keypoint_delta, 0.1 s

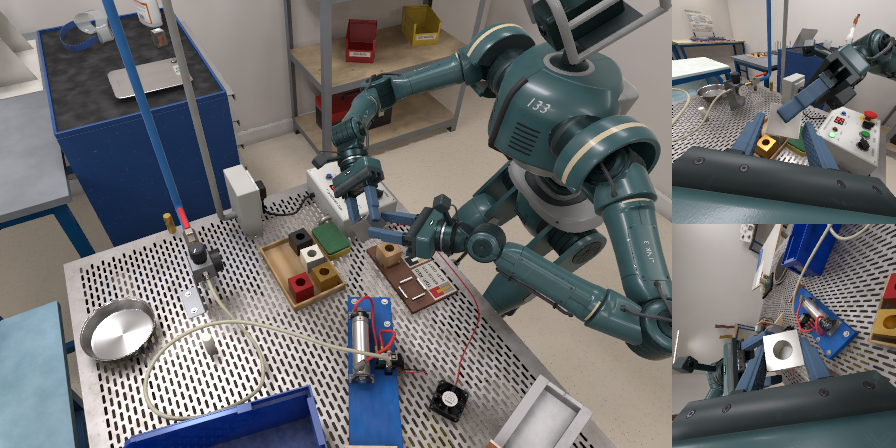R 65 683 652, 17 37 -91, -62 76 20, 44. L 95 676 635, -87 23 43, 47 17 87, 53. Base. Camera 892, 0 73 68, 100 -1 0

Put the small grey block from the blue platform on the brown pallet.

R489487511499511505508493499 L524473490497503495500505494
